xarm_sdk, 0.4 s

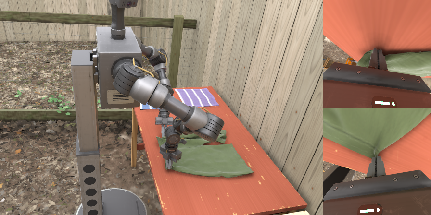R 301 -183 34, 1 0 -100, 61 -79 1, 3. L 339 98 16, -9 -59 -80, 99 -15 0, 2. Base. Camera -55 -1252 1085, 22 82 -52, 97 -22 7
right.set_servo_cartesian([301.3, -183.4, 34.2, 179.7, -0.2, 37.6])
right.set_gripper_position(21)
left.set_servo_cartesian([338.8, 98.3, 16.2, -179.8, 36.6, 81.4])
left.set_gripper_position(15)
base.move(0.0, 0.0, 0.0)

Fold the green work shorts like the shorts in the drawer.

right.set_servo_cartesian([301.2, -183.5, 34.3, 179.7, -0.2, 37.6])
right.set_gripper_position(20)
left.set_servo_cartesian([326.2, 122.6, 28.9, -179.9, 24.7, 84.8])
left.set_gripper_position(0)
